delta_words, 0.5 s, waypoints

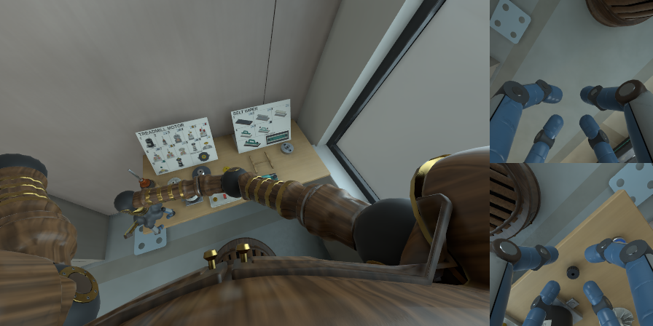R -437 880 200, 0 100 0, -35 0 94, 54, tips 0 -36 179, 37 0 179, 0 37 179, -36 0 179. L -570 625 -217, 0 100 0, 98 0 18, 40, tips 0 30 179, 30 0 179, 0 -29 179, -30 0 179. Base. Head -10 58. Camera 1799, 0 85 53, 100 0 0

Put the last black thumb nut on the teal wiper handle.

R right 19 down 44 away 52 cw 5 close 1t500500500i499500500m500499500r501500500 L right 0 open 1t500500500i500500500m500500500r500500500
